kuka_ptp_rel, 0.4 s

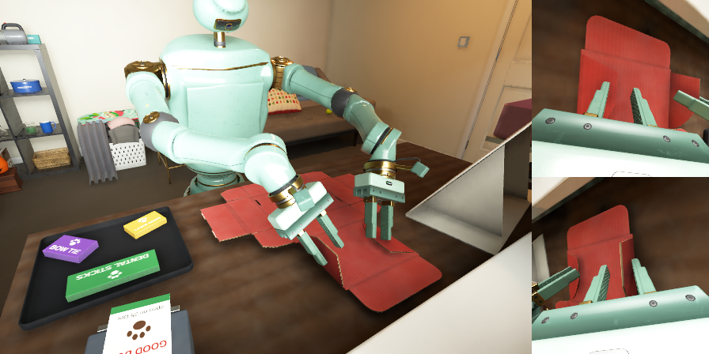R joints 91 8 -66 44 86 -65 46, 787 -47 48, 48 39 -79, 13 -92 -37, 37. L joints 94 17 -81 50 97 -54 43, 785 94 33, 50 -40 -77, -14 -91 38, 36. Torso joints 170. Base. Camera 1082 -345 404, -78 43 -45, 48 88 0

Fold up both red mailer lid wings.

R: PTP_REL {A1 -0.24, A2 -7.13, A3 -0.30, A4 -8.47, A5 -2.58, A6 4.07, A7 -2.21}
R: GRIP(36.3)
L: PTP_REL {A1 -0.15, A2 -0.24, A3 0.08, A4 -0.47, A5 0.05, A6 0.11, A7 -0.37}
L: GRIP(35.7)
